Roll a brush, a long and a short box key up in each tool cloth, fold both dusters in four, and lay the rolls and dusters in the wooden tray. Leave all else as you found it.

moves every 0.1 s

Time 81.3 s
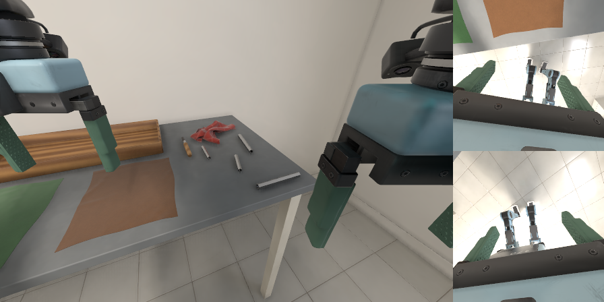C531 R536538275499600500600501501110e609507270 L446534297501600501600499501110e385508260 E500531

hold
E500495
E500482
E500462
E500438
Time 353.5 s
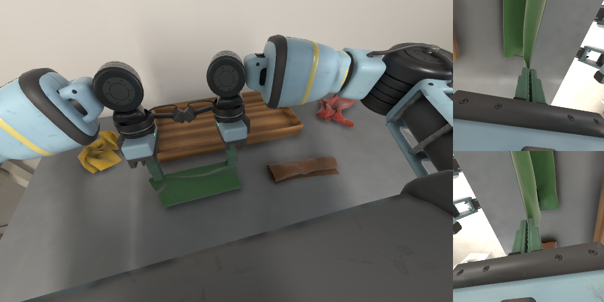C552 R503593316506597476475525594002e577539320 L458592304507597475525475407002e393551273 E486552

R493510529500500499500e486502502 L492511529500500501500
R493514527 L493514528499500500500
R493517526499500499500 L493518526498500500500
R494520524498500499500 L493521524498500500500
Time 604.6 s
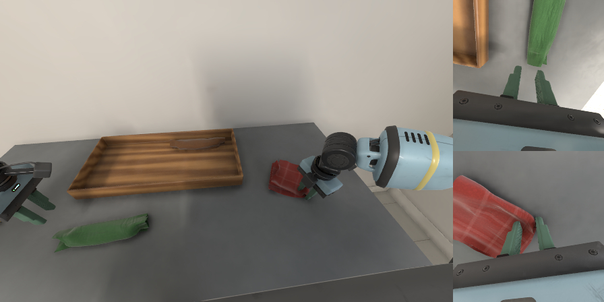C545 R566628329496600508544509411021e629550282 L388602296500600500512500401026e358549226 E493545

hold
R500503499500500500496
hold
R501503499499500500496
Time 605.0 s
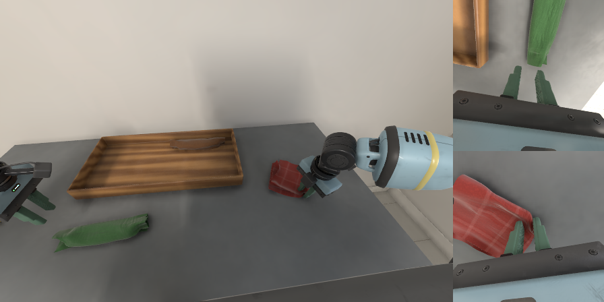C545 R566627329496600509544510411014e629550282 L388602296500600500512500401026e358549226 E493545

hold
R501504498499500500496
hold
R501504498499500499497
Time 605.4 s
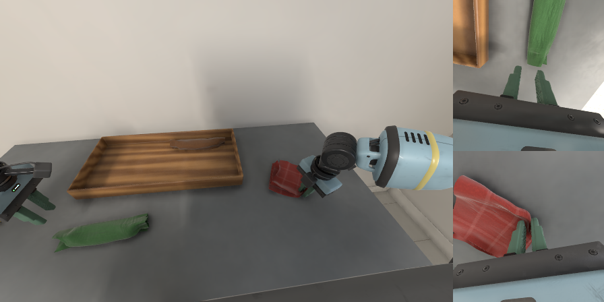C545 R566627329496600509544510411007e629550282 L388602296500600500512500401026e358549226 E493545

hold
R501504499499500500497
hold
hold
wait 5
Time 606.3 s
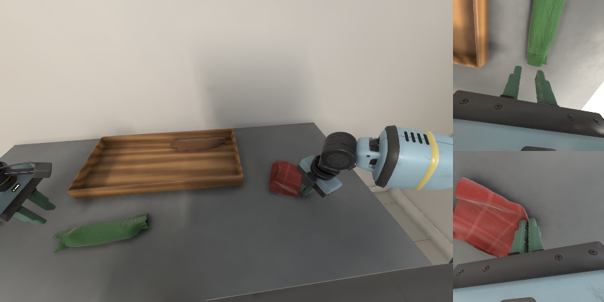C545 R566627329496600508544509411003e629550282 L388602296500600500512500401026e358549226 E493545

R500496501
R499490501
R498482503
R497474504501499500500
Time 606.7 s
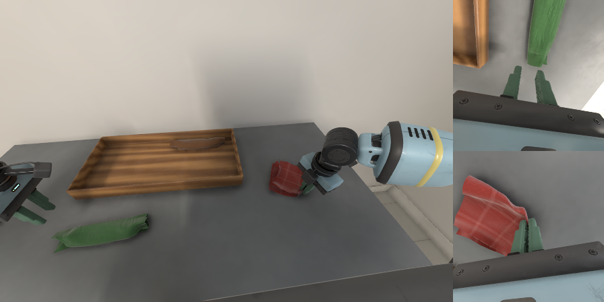C545 R566623329496600508544509411003e629549282 L388602296500600500512500401026e358549225 E493545

R495471505
R494472507501498501500
R492472508502497501500
R491472509503497502500
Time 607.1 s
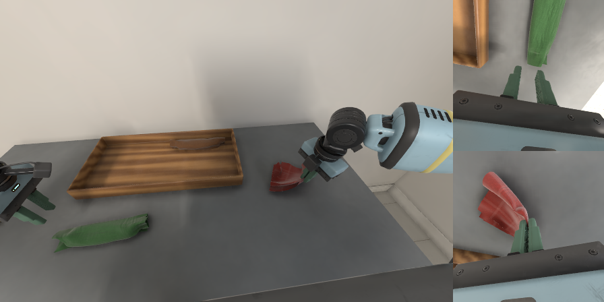C545 R563610332494599510547512412003e628545282 L388602296500600500512500401026e358549226 E493545

R490473510503496502500e498488503
R490473510503496502500
R490473510504496502500
R490473510504496502500
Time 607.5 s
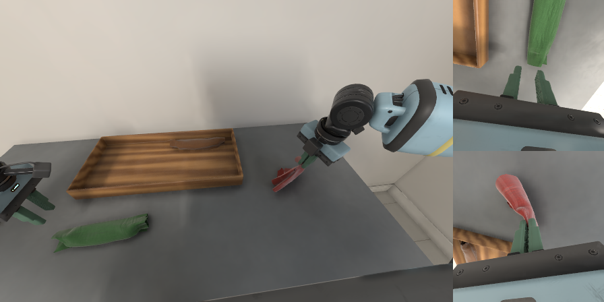C545 R559598337490598515551518416003e627541284 L388602296500600500512500401026e358549225 E493545

R489474510503496502500
R487475510503496502500
R484476511504496502500
R482478511504495502500
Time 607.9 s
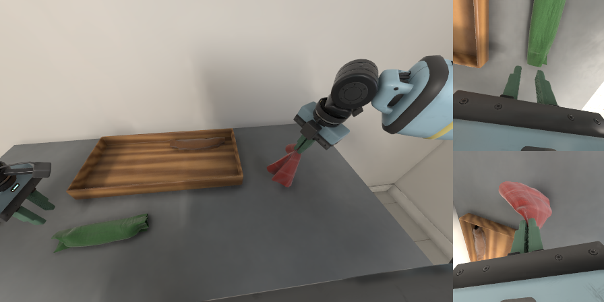C545 R553587341486597519556523420003e624537287 L388602296500600500512500401026e358549225 E493545

R479480511504495503500e488490510
R477482510503495503500
R476483510503495503500
R476483511504495503500
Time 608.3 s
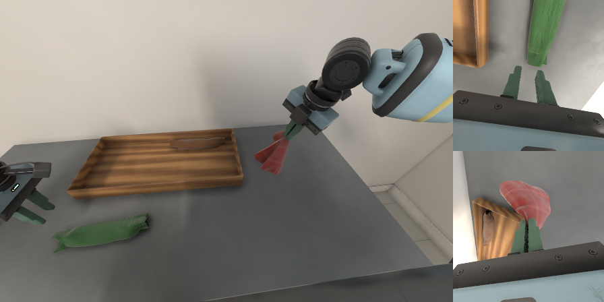C545 R543578346481596522560530426003e618534292 L388602296500600500512500401026e358549226 E493545

R477483511504495503500
R478484510503496503500
R481487508503497502500
R486490506502497502500
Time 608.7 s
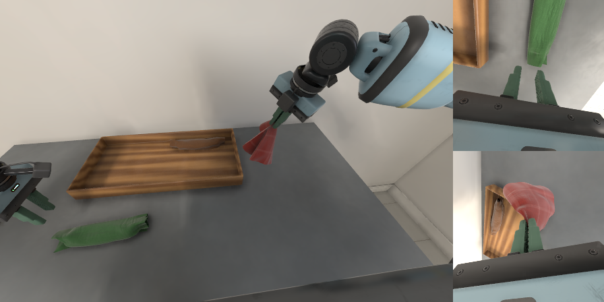C545 R533571350476593526564535431003e612532296 L388602296500600500512500401026e358549225 E493545

R493495503501498501500
hold
hold
hold
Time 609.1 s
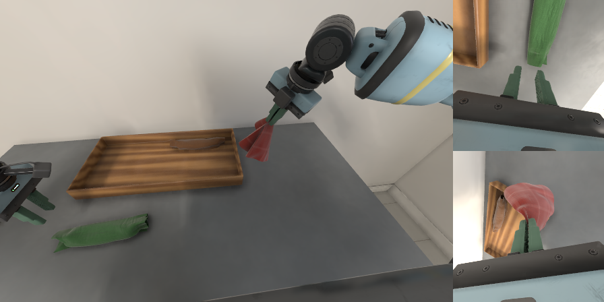C545 R531570351474593526565537433003e611531297 L388602296500600500512500401026e358549225 E493545

hold
hold
hold
hold
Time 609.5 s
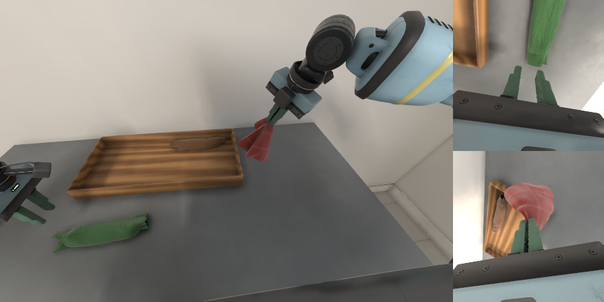C545 R531570351474593526564537433003e611531297 L388602296500600500512500401026e358549225 E493545

hold
hold
hold
hold
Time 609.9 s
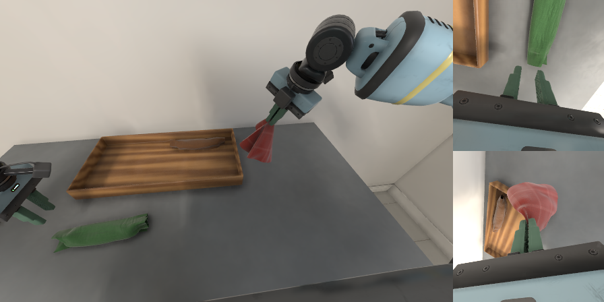C545 R531570351474593526564537433003e611531297 L388602296500600500512500401026e358549225 E493545

hold
hold
hold
hold
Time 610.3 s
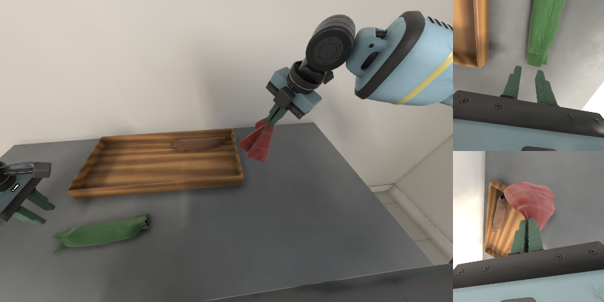C545 R531570351474593526564537433003e611531297 L388602296500600500512500401026e358549225 E493545

hold
hold
hold
hold
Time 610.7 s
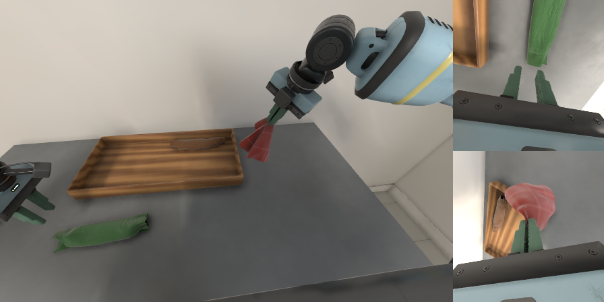C545 R531570351474593526564537433003e611531297 L388602296500600500512500401026e358549225 E493545

hold
hold
hold
hold
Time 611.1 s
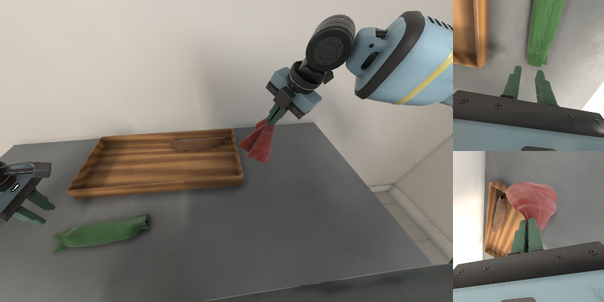C545 R531570351474593526564537433003e611531297 L388602296500600500512500401026e358549225 E493545

hold
hold
hold
hold
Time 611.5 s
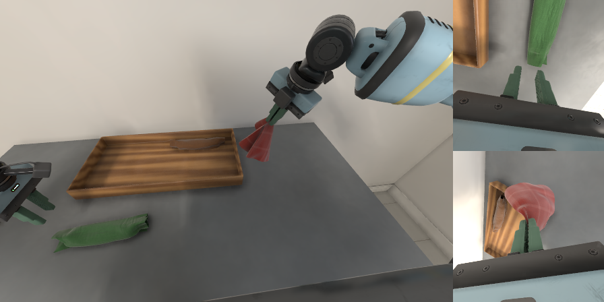C545 R531570351474593526564537433003e611531297 L388602296500600500512500401026e358549225 E493545

hold
hold
hold
hold
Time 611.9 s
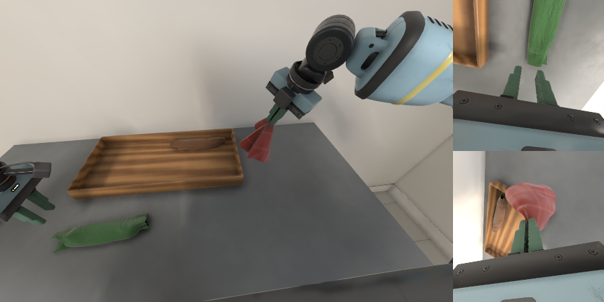C545 R531570351474593526564537433003e611531297 L388602296500600500512500401026e358549225 E493545

hold
hold
hold
hold
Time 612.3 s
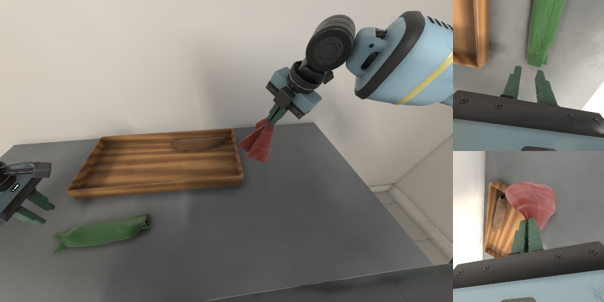C545 R531570351474593526564537433003e611531297 L388602296500600500512500401026e358549225 E493545

hold
R502504500
R504509500501500501500
R507516500502501501500
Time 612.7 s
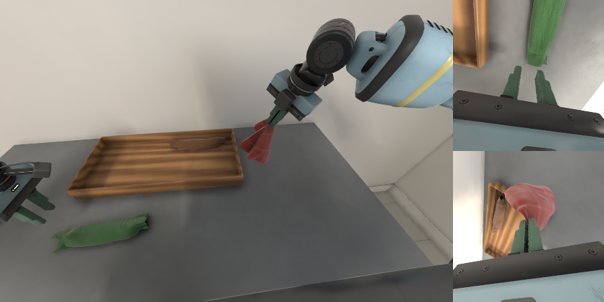C545 R532572351474593527564537433003e612533296 L388602296500600500512500401026e358549225 E493545

R509520499502501501500e511507493
R510521499
R510520498501500501500
R510521495501501501500
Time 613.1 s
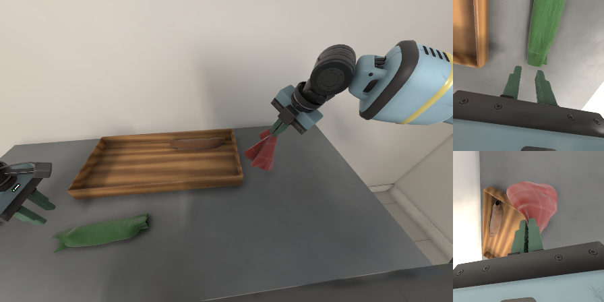C545 R537582350473592529563539433003e617537293 L388602296500600500512500401026e358549226 E493545

R510518493
R512518490
R512517488
R512516488
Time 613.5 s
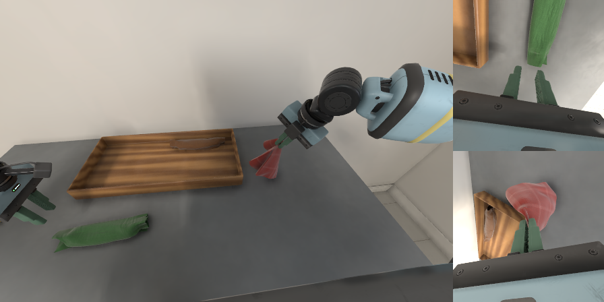C545 R541589346473592530562540433003e622541289 L388602296500600500512500401026e358549226 E493545

R512515487500501501500
R512516487
R512515487
R512515487
